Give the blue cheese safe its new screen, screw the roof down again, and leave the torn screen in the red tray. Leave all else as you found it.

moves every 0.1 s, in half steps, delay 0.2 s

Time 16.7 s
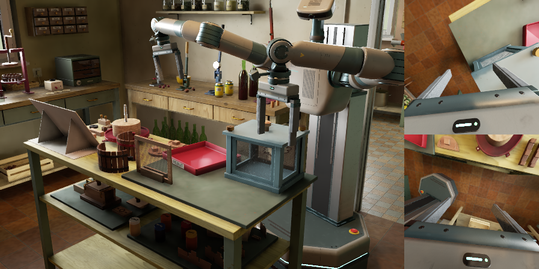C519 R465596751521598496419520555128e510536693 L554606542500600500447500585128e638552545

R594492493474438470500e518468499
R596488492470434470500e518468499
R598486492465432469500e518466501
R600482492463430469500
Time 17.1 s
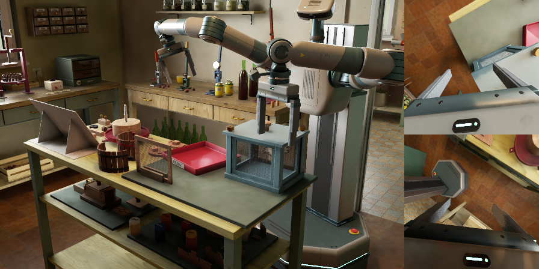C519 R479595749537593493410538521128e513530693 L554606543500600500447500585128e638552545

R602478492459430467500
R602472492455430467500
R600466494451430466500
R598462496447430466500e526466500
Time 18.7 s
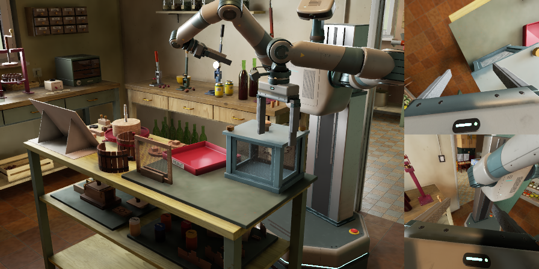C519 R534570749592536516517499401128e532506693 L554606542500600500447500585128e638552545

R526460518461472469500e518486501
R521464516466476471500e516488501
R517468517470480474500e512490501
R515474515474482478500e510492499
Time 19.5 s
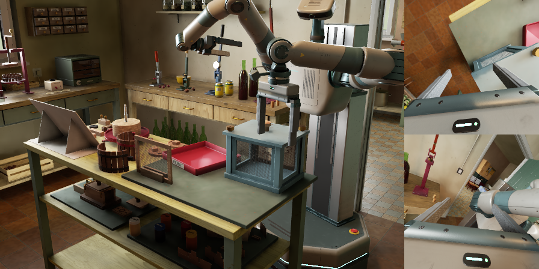C519 R542559754593516532536455419128e538501693 L554606542500600500447500585128e638552545

hold
hold
hold
hold
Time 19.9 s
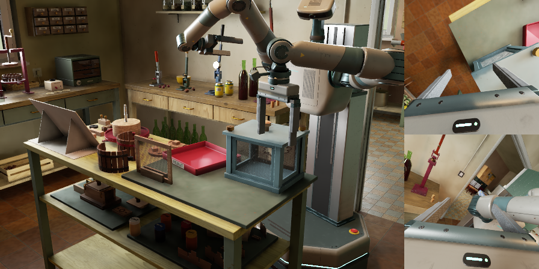C519 R542558754593513535537450422128e539500693 L554606542500600500447500585128e638552545

hold
R502500506
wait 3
R500498504
Re495494512
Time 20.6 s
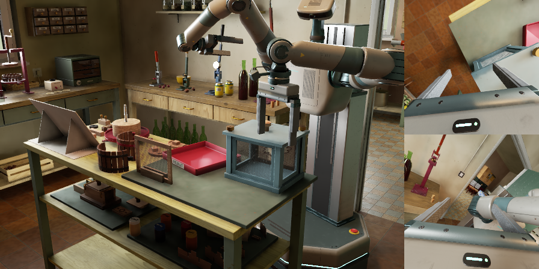C519 R542558755593513535537450422128e539500694 L554606542500600500447500585128e638552545

Re495478537
Re495464559
Re494458573 L500496504
R500500504500502500460e492460577
R503504512504504496460e478486550
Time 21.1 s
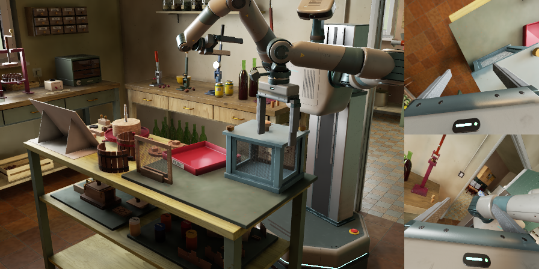C519 R542558755593513535537450422128e539495701 L554606542500600500447500585128e638552545

R504512522509508491460e458516525
R505520536517514483460
R506528548524520478460
R509530558528522474489
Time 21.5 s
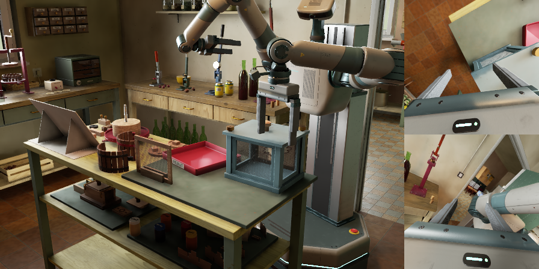C519 R543559757594510533533452419071e533495708 L554606543500600500447500585128e638552545

R513530563530524474500
R519524565532524473500
R525516562534524473500
R529510562534524473500
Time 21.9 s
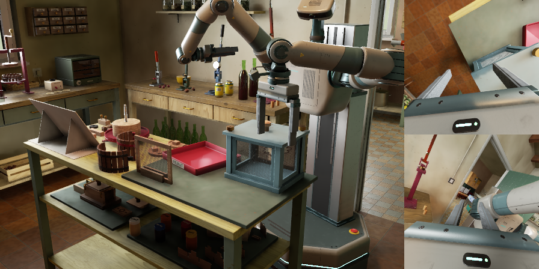C519 R544564765598491520515462409045e516507714 L554606543500600500447500585128e638552545

R533504560534524475500e423578560
R537498557534524475500e431574568
R538492555534524475500
R542486553534524475500
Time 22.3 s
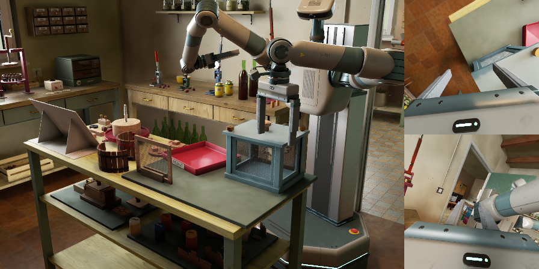C519 R549565775597474502497480402045e503520724 L554606543500600500447500585128e638552545

R544480549534524477500
R548474544534524477500
R549468540534524477500
R551464534534526479500e475544584
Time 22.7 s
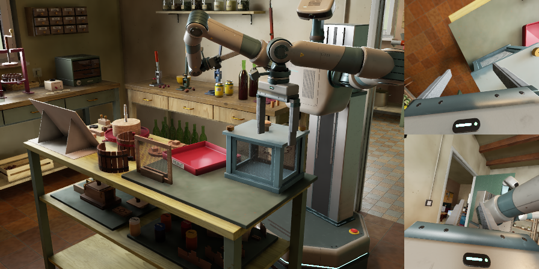C519 R555563784591463482481501402045e494531737 L554606543500600500447500585128e638552545

R553460530534526479500e481538586
R554456524534526479500e487532587
R556454518534526479500
R555450510534528479500
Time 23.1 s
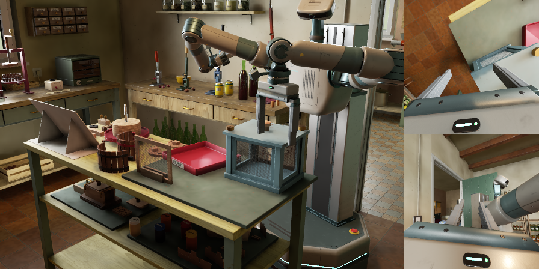C519 R564557789581458460468524408045e491538752 L554606543500600500447500585128e638552545

R555448506532528479500
R554446500532530479500
R552446494532530479500
R551444486530530478500
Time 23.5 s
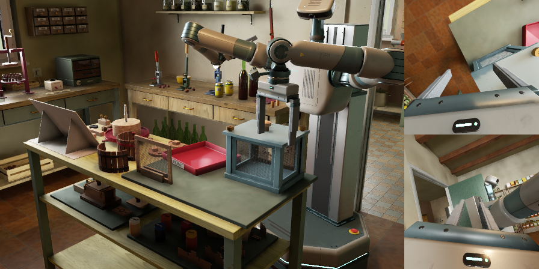C519 R572549791568459439458546422045e490542767 L554606543500600500447500585128e638552545

R549444480530530478500
R544442472530530478500e520512581
R540442469530530478500
R533442461532528477500
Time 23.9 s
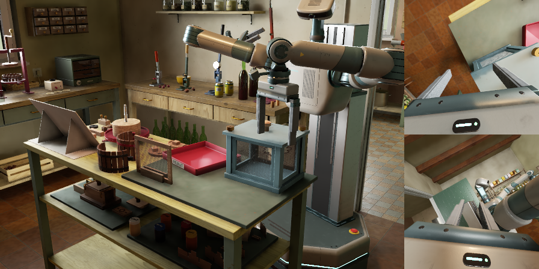C519 R581540788550465421452564441045e493545782 L554606543500600500447500585128e638552545

R527442456532526475500
R518442448532524473500
R512444445532522473500
R505448439532522471500
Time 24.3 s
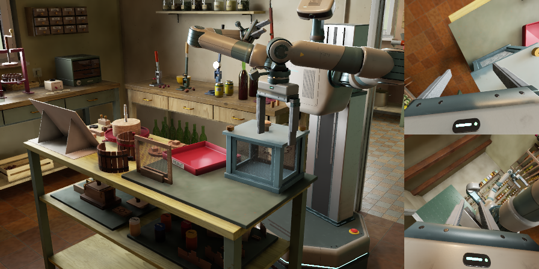C519 R586531782532476408453580463045e497547795 L554606543500600500447500585128e638552545

R499450436532520471500
R488454431532518469500
R482456429532516467500e516504529
R474460428529516466500e512502521
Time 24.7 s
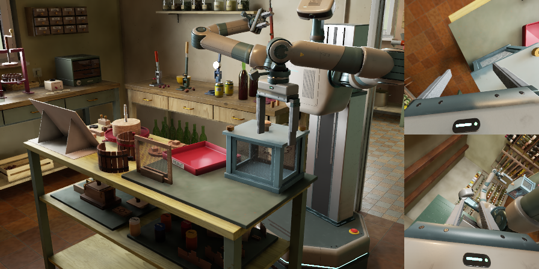C519 R586522772517491402464592485045e502549804 L554606543500600500447500585128e638552545

R468464426529514464500
R462470425527514464500
R456476423527512462500
R452482424527510462500
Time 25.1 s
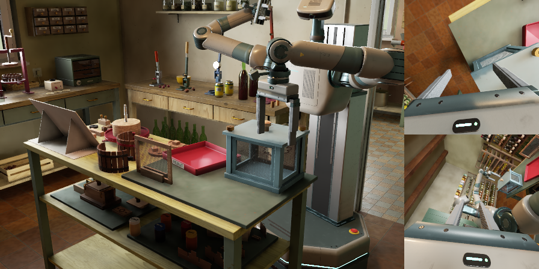C519 R581516759508506401483598505045e504550807 L554606543500600500447500585128e638552545

R448486424525510460500
R444492424525510460500
R442498424525510460500
R442504422527510460500
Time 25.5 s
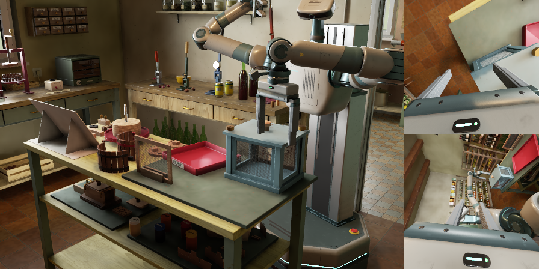C519 R573513747505521402506598521045e503550807 L554606543500600500447500585128e638552545

R443510418527512462500
R447514414529512464500
R453518411531514465500
R457522409532516467500
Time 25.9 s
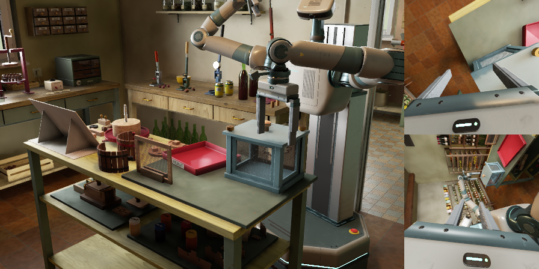C519 R563514733506535407529589535045e501550802 L554606543500600500447500585128e638552545

R461526409534518469500
R463530409534520471500
R465534411534522473500
R463538413534524475500
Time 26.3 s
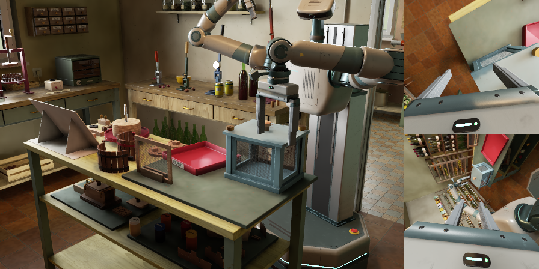C519 R555518718506551414549573548045e498545793 L554606543500600500447500585128e638552545

R463538417532526475500
R464542421532528477500
R462544423532530479500
R462548425532532479500
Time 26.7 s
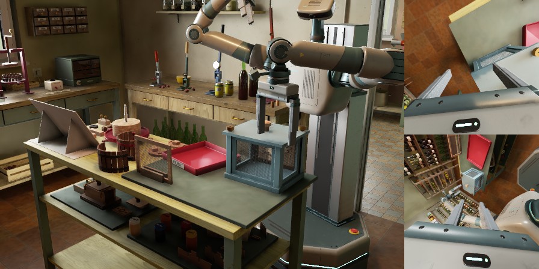C519 R548524703505567426565554553045e495539782 L554606543500600500447500585128e638552545

R458550429531534482500
R457552433529534482500
R455556437529536484500
R453558440529536484500
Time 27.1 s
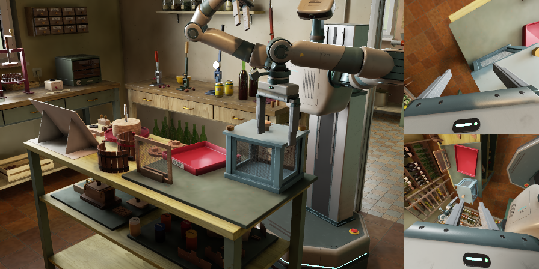C519 R542532691501579439580536548045e493536771 L554606543500600500447500585128e638552545

R451562444529538486500
R450564448527538486500
R448566450525540488500
R446570454525540490500e497500466
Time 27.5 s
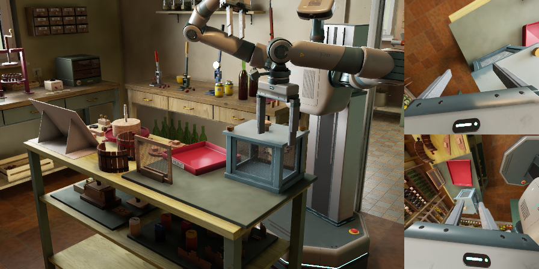C519 R534542680498588453591520535045e492535761 L554606543500600500447500585128e638552545

R447572458525542490500e505486482
R443576462523542490500e510474495
R441578467523542490500e507480489
R439582471521542492500e500496478
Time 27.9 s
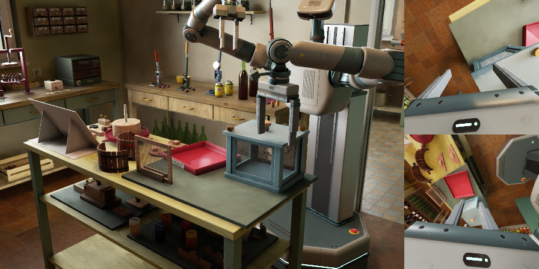C519 R524554672496595468598509515045e492534756 L554606543500600500447500585128e638552545

R438586473522544494500e495510466
R436590477522544494500e497504468
R436592481522544494500e497506468
R437594487522544496500e495514466
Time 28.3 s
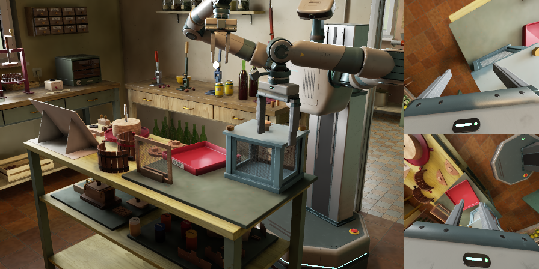C519 R514568667495598483600504491045e492533752 L554606543500600500447500585128e638552545

R437596491522542498500e491526463
R443584494518538499500
R456568496514530499500
R472542500
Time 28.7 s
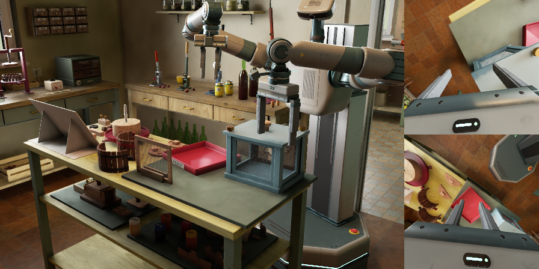C519 R504584664495600497595504468045e491536747 L554606543500600500447500585128e638552545

R488520501504510502500
R496506502
hold
hold
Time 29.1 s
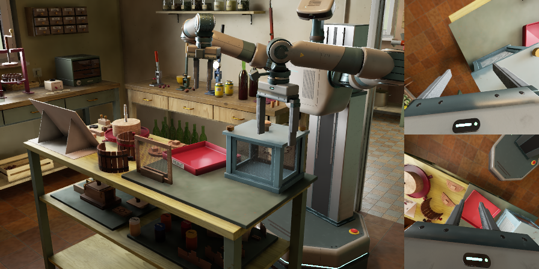C519 R499591663496600503590505458045e491538745 L554606543500600500447500585128e638552545

hold
B504505508
B512515523
B521527540
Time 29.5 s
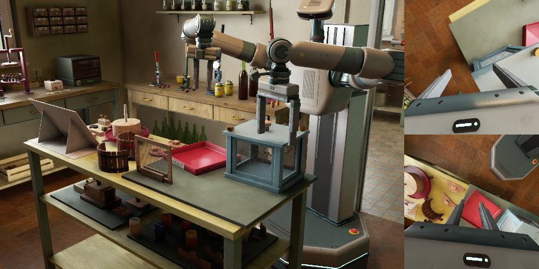C519 R499591662495600503591505458045e490538743 L555606542500600500447500585128e639552544

B528537553
B531542561
B532542562
B528538557
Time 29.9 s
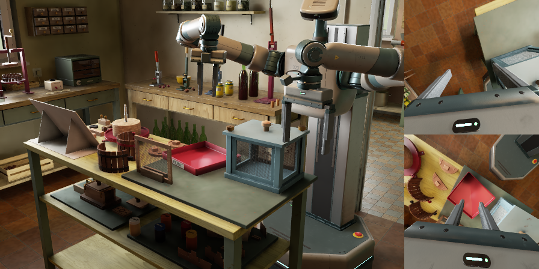C519 R506592622495600502596505472045e486538701 L580607512501600500435500576128e663552528

B522530545
B514519529
B506507512
hold
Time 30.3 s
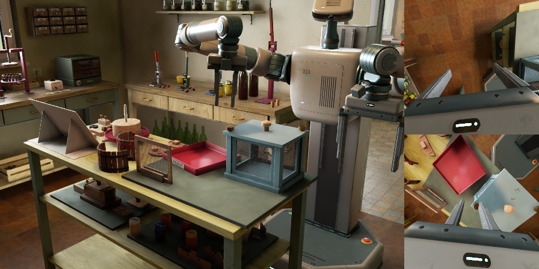C519 R519591588494600502599506486045e487538664 L607607488499600501425499566128e687552516

hold
hold
hold
hold
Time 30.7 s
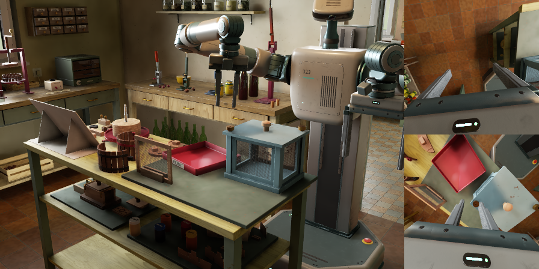C519 R518591589495600501599505486045e487538664 L607606490500600500425500566128e687552517

hold
hold
hold
hold
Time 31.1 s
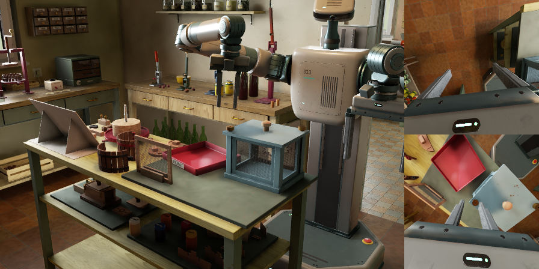C519 R519591588494600501599506486045e487538663 L607606489500600500425500566128e687552516

hold
R504502496500508498500 L496496520500508500460
R507506491498516498500 L489494543500518500460
R511516487498528496500 L482490574500530500460
R513526485498538494500 L477488594500540500460
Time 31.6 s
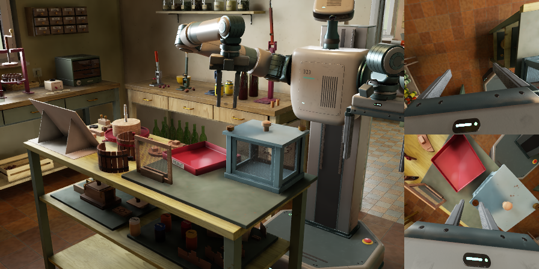C519 R519592588495600501599505484045e487538663 L607606490500600500426500567107e687552516

R513536483498544494500 L474488608500546500460
R511540485498544494500 L473488613500548500489e484486501
R509542487498536496500 L473488614500548500500
R506540494498530496500 L473486616500548500500
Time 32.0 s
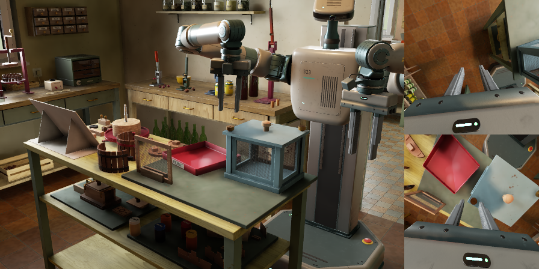C519 R521596585498600501593502464045e487541660 L603605505500600500443500582044e686551516

R504528498498540498500 L471488617502550500500
R502514500498562498500 L471488617502550500500
R500502502498594500500 L473488616502550500500
R500498502500620500500e506474506 L473488616502548500500
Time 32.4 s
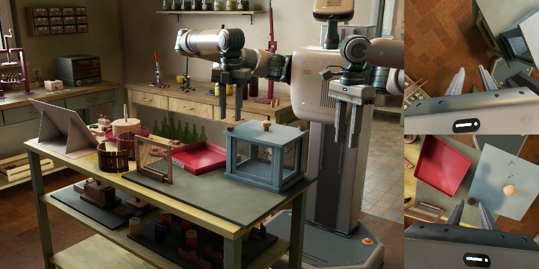C519 R522602583500600500583500444045e487543660 L598603524500600499468501595044e681548517

R500498504500636500500 L473488616502548500500
R500498502500642500500 L471490617502548500500e436478505
R500498502500644500500 L473492614500550500500
R502498502500644500500 L473492614500550500500
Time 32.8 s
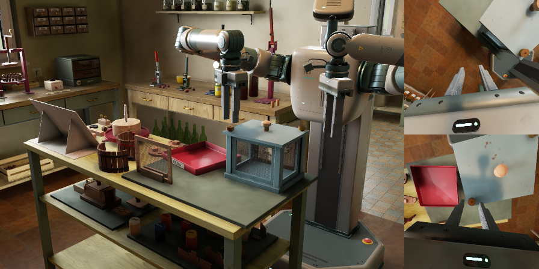C519 R522603583500600500530500405045e488538661 L594601543500600500495500600044e672545517

R500498502500644500500 L473494614500550500500
R502498502500636500500e514466501 L473496614502548500500
R500498502500598500500 L473498614502548500500
R502498502500554500500 L475500610502546500500
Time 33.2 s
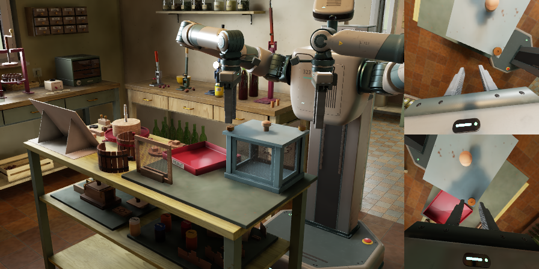C519 R522603583500600500451500413045e490533662 L589600561500600499524501597044e659541519

L479508590502538500500
R502498502500506500500 L487516563502530500500
L495516535500542500500
L499508516500564500500e482522497
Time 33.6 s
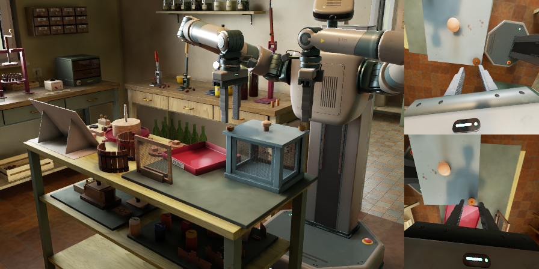C519 R522603583500600500425500433045e491531662 L585601578500600499547500588044e646539522

L500502506500592500500e487530493
L500498502500614500500
L500500500500626500500
L500500502500632500500
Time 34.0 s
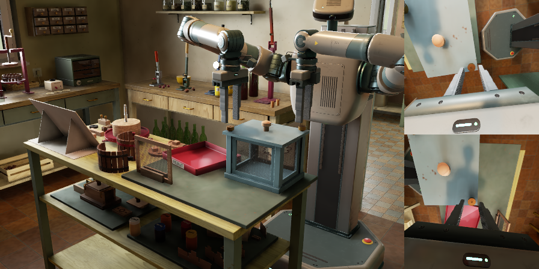C519 R522603583500600500425500434045e491531662 L584603581500600499577500564044e643543521

L502500502500636500500e487546491
L502498502500636500500
L502498502500636500500
L502498502500636500500
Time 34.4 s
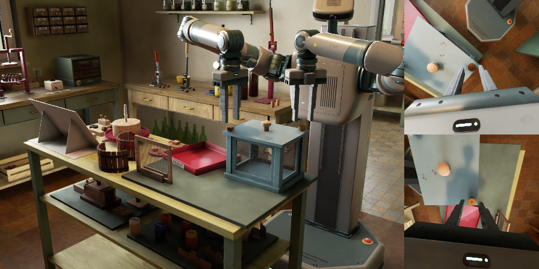C519 R522603583500600500425500434045e491531662 L584603581500600500600500494044e641551520

L502498500500634500500
L502500500500632500500e494516500
L502500502500630500500e498508500
L502498502498630500500e502496500
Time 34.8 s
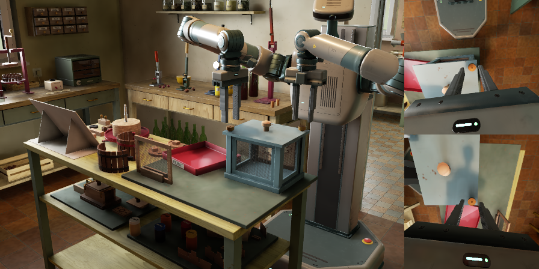C519 R522603583500600500425500434045e491531662 L584603581500600500567500426044e638557520

L502498502500630500500e504496500
L500498502500630500500
L500498502500630500500
L500498502500632500500e488536497
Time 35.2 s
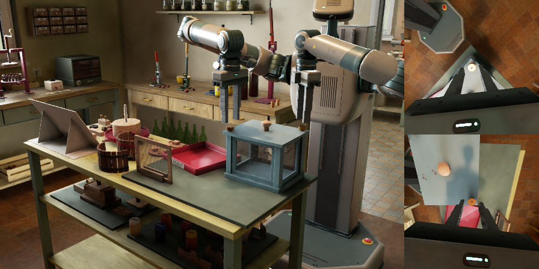C519 R522603583500600500425500434045e491531662 L584603581500600500499500400044e638556520

L502498500500604500500
L502500502500562500500
hold
hold
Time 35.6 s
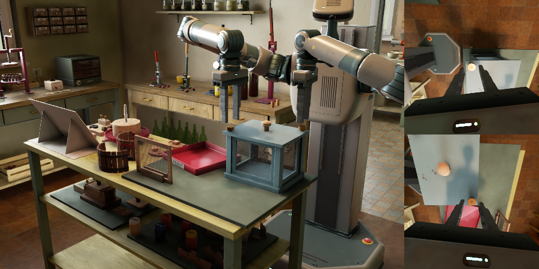C519 R522603583500600500425500434045e491531662 L584603581500600500437500422044e636561520

L500498502500502500500
hold
hold
hold
hold
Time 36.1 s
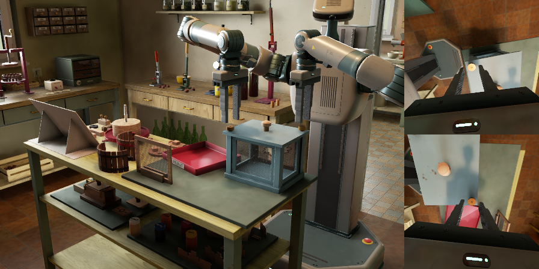C519 R522603583500600500425500434045e491531662 L584603581500600500432500427044e636561520

R502498500 L504498502
hold
hold
L502496502
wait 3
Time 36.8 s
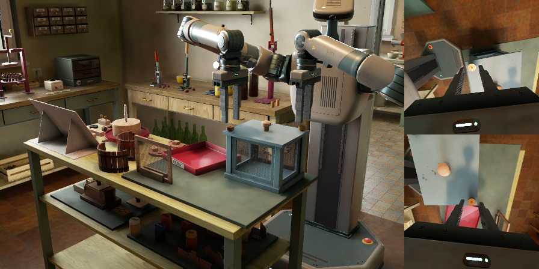C519 R522603583500600500425500434045e491531662 L584602581500600500432500427044e636561520

R502514502 L500516502e508498497
R502530502 L500532502e516494495
R502542504 L500546500e514506495
R502544504 L500544500e508518495
R502530502 L502532500e506520496
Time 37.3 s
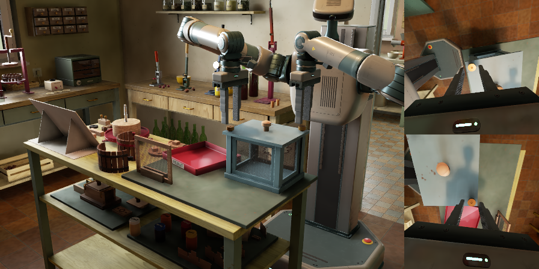C519 R522606583500600500425500434045e490532662 L584606581500600500432500427044e637560519

R502516502
R502504502
hold
hold
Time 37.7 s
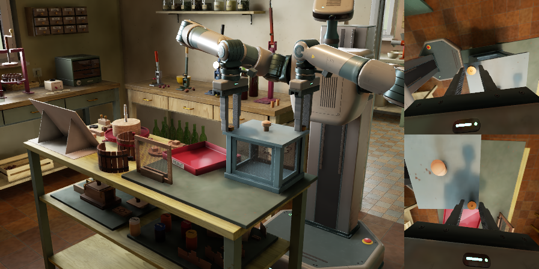C519 R522611583500600500425500434045e489534661 L584611581500600500432500427044e638562519

R500498502500500500470 L500498502500500500471
hold
L502498502
R502498502
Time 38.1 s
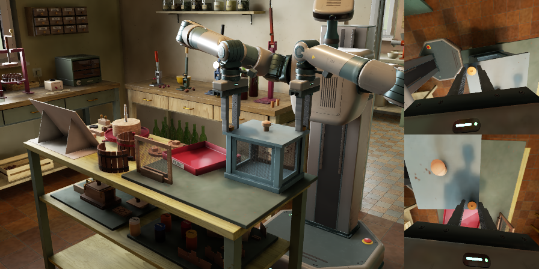C519 R522611583500600500425500434026e489534661 L584611581500600500432500427026e638562519

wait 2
R502498502500496500500 L502498502500496500500
R502498502500472500500 L502498502500472500500
R502498502500442500500 L502498502500444500500
R502498502500408500500 L502498502500408500500
R502498502500384500500 L502498502500384500500
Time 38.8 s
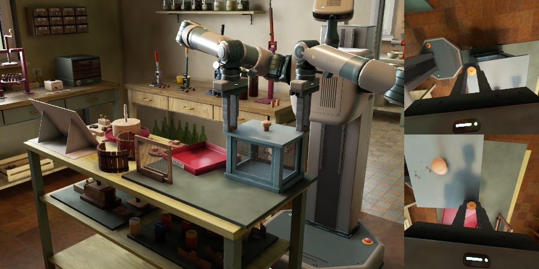C519 R522611583500600500435500424026e489535661 L584611581500600500442500418026e638561519

R502498502500370500500 L502498502500370500500e510466503
R502498502500364500500 L502498502500364500500
R502498502500362500500 L502498502500362500500
R502498502500362500500e494526494 L502498502500362500500
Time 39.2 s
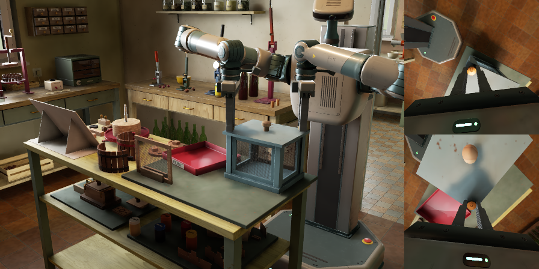C519 R522611583500600500498500400026e487540661 L584611581500600500508500400026e640556519

R502498502500362500500 L502498502500360500500
R502498502500362500500 L502498504500360500500e510464505
R502498502500362500500 L502498504500360500500
R502498502500360500500 L500498504500362500500e511460507
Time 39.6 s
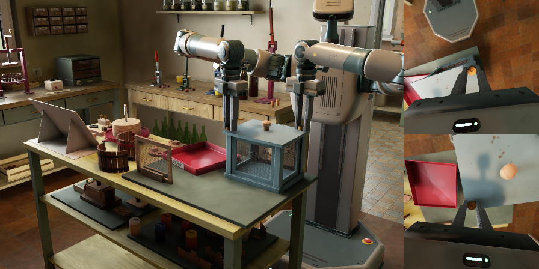C519 R522611583500600500570500428026e486544660 L584611580500600500576500436026e642551520

R502498502500360500500 L500498504500362500500
R502498502500360500500 L500498504500360500500
R502498502500362500500e497524492 L500498504500360500500e509462509
R502498502500362500500 L500498504500360500500
